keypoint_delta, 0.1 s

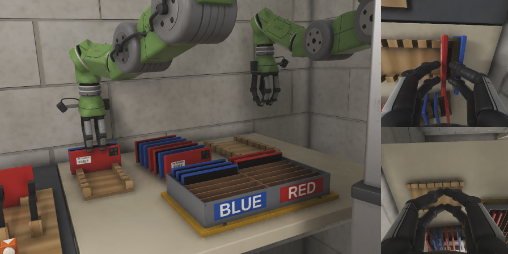R 242 146 1103, 0 100 0, 42 0 -91, 0, tips 18 -7 146, 18 6 146, -18 7 146, -18 -6 146. L -289 230 939, -5 99 10, -41 -11 91, 15, tips 18 16 146, 18 -15 146, -18 -16 147, -18 15 146. Base. Camera 317, -1 20 98, 100 4 0

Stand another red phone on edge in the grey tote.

R500500500t500503499i500497499m500497498r500504499 L499508500502500496499499504i500501500m500500500r500499500 B500500500
